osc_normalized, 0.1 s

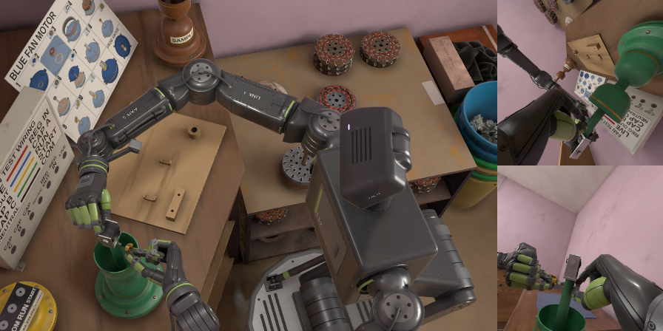R 572 -85 307, -6 88 -46, 35 45 82, 3, tips 15 34 124, 16 58 126, 7 45 62, -11 43 56, -22 42 51. L 520 -37 293, 79 -61 -5, 58 73 36, 0, tips 15 -39 124, 16 -54 126, 6 -45 64, -10 -42 57, -22 -41 52. Base. Camera 436 454 1433, -15 -48 -86, -97 26 3

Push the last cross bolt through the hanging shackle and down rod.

[-0.003, 0.001, -0.001, 0.000, 0.000, 0.000, 1.00, 0.000, 0.000, 0.000, 0.000, 0.000, 0.000, 0.000, 0.000, 0.000, 0.000, 0.000, 0.000, 0.000, 0.000, 0.000, 0.000, 0.000, 0.000, 0.000, 0.000, 0.000, 1.00, 0.000, 0.000, 0.000, 0.000, 0.000, 0.000, 0.000, 0.000, 0.000, 0.000, 0.000, 0.000, 0.000, 0.000, 0.000, 0.000, 0.000, 0.000]
